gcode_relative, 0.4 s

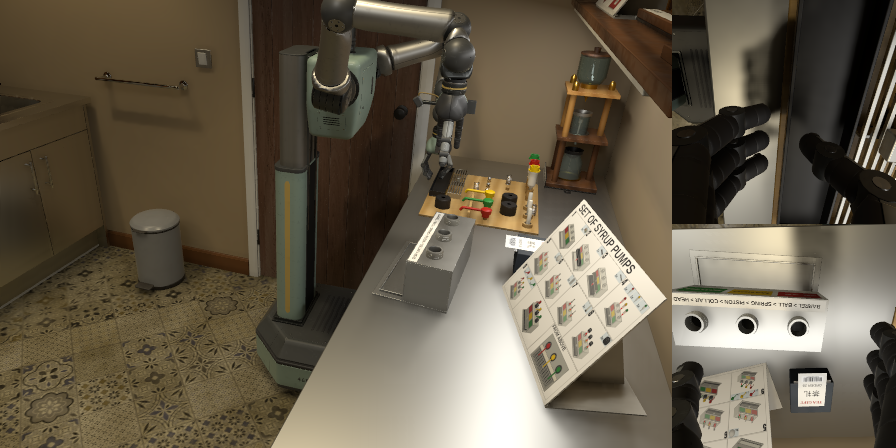R 449 -499 1193, 0 0 -100, 0 100 0, 126, tips 0 -75 145, 23 74 147, 0 74 147, -23 74 147. L 395 101 902, -1 0 -100, 100 -5 0, 23, tips 0 21 145, 23 -19 147, 0 -19 147, -23 -19 147. Base. Camera 511 -1843 1626, -22 87 -44, 96 26 3

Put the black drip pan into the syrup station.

T2 G91 G1 X-0.3 Y-0.3 Z-9.0 A0.1 B0.2 C0.2 S9.2
T2 M100 (thumb) 0.0 -5.8 0.0
T2 M100 (index) 0.0 6.0 0.0
T2 M100 (middle) 0.0 6.0 0.0
T2 M100 (ring) 0.0 6.0 0.0
